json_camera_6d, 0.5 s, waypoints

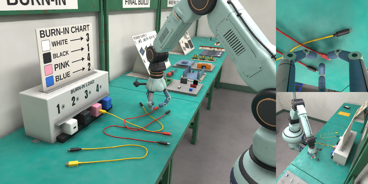R 80 69 1104, -1 92 38, 50 -33 80, 31, tips 0 -23 132, 20 12 133, -20 12 133. Base. Camera 1254, 3 -93 -36
{"arm": {"position": [0.080, 0.069, 1.104], "rotation": [-0.867, -0.196, 0.458, 0.498, -0.331, 0.802], "gripper": 0.031, "thumb": [0.000, -0.023, 0.132], "index": [0.020, 0.012, 0.133], "middle": [-0.020, 0.012, 0.133]}, "base": [0.000, 0.000, 0.000]}

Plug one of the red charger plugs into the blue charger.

{"arm": {"position": [0.079, 0.087, 1.110], "rotation": [-0.867, -0.198, 0.457, 0.498, -0.330, 0.802], "gripper": 0.031, "thumb": [0.000, -0.023, 0.132], "index": [0.021, 0.012, 0.133], "middle": [-0.020, 0.012, 0.132]}, "base": [0.000, 0.000, 0.000]}
